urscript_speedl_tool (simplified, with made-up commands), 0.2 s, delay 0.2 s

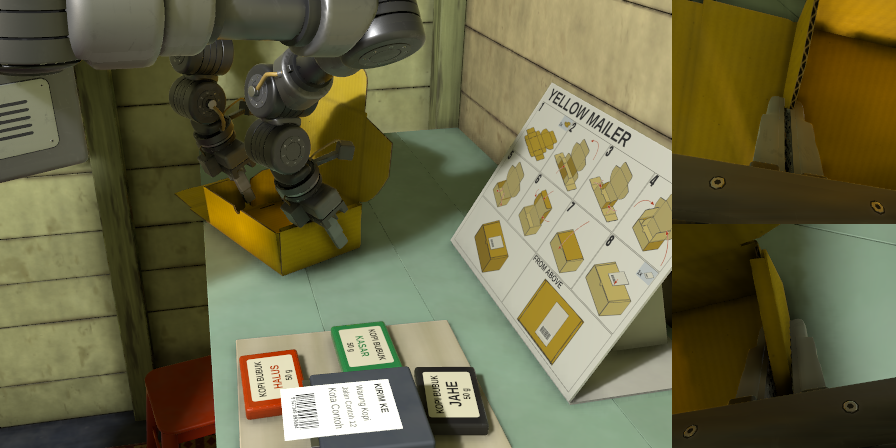R -8 539 1047, 39 87 30, 60 0 -80, 12. L -170 533 1211, 30 93 23, 59 0 -81, 2. Base. Camera 571, -1 44 90, 100 1 0

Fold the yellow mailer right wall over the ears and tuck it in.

right: speedl(in_tool([-0.011, -0.002, 0.028, 0.00, 0.00, 0.00]), a=5)
right: rq_move(232)
left: speedl(in_tool([0.000, 0.000, 0.000, 0.00, 0.00, 0.00]), a=5)
left: rq_move(255)
set_base([0.000, 0.000, 0.00])
